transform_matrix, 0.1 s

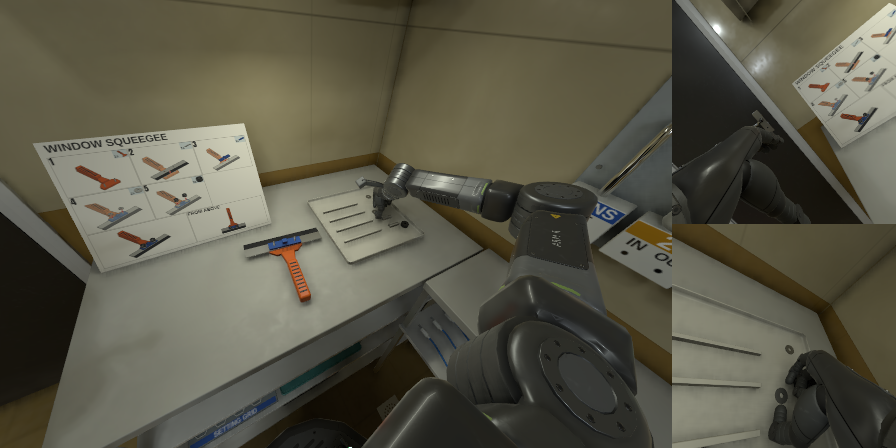R 501 -588 804, 1 0 -100, 78 -63 0, 18, tips 17 23 106, 17 70 108, 6 43 75, -10 41 66, -22 39 60. L 529 270 961, 53 -4 -85, -85 7 -53, 96, tips 15 12 123, 21 -106 124, 4 -106 125, -13 -107 122, -28 -104 102. Base. Head -39 36. Camera 124 -56 1300, 55 -50 -67, -62 -78 8
right matrix: 0.629 0.777 0.006 0.501 0.777 -0.629 0.002 -0.588 0.006 0.003 -1.000 0.804; gripper: 0.018; thumb: 0.017 0.023 0.106; index: 0.017 0.070 0.108; middle: 0.006 0.043 0.075; ring: -0.010 0.041 0.066; little: -0.022 0.039 0.060
left matrix: -0.084 -0.847 0.526 0.529 -0.996 0.071 -0.044 0.270 0.000 -0.527 -0.850 0.961; gripper: 0.096; thumb: 0.015 0.012 0.123; index: 0.021 -0.106 0.124; middle: 0.004 -0.106 0.125; ring: -0.013 -0.107 0.122; little: -0.028 -0.104 0.102
base: 0.000 0.000 0.000
head: -0.676 0.635

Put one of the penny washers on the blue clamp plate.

right matrix: 0.629 0.777 0.007 0.500 0.777 -0.629 0.002 -0.588 0.006 0.004 -1.000 0.799; gripper: 0.019; thumb: 0.016 0.023 0.106; little: -0.021 0.039 0.060
left matrix: -0.084 -0.846 0.526 0.529 -0.996 0.071 -0.045 0.270 0.001 -0.528 -0.849 0.961
